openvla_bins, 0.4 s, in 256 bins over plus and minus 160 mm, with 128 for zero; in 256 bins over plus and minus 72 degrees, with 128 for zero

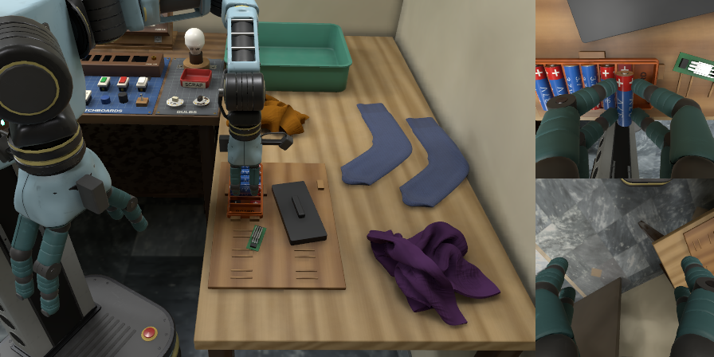R -201 81 506, -3 76 65, 50 -55 67, 112, tips 19 -66 131, 19 66 131, -19 66 131, -19 -66 131. L -46 15 949, -2 76 65, 0 65 -76, 12, tips 19 14 130, 19 -14 131, -19 -14 131, -19 14 131. Base. Camera 691, 3 -76 -65

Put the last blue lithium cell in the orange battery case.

128 128 128 128 128 128 255 128 128 128 128 128 128 128 128 128 128 128 128 128 134 133 128 127 127 0 128 128 128 128 128 128 128 128 128 128 128 128 128 128 128
